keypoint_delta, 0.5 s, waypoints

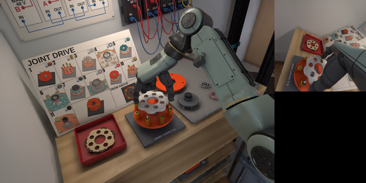R 10 387 444, -2 100 0, -100 -2 -2, 68, tips 19 -4 149, 20 113 150, 8 54 76, -13 52 67. Base. Camera 504, -7 62 78, 99 11 0

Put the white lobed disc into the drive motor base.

R500514500484499500514500501t501514502i500487502m500499501r500500500 B500500500
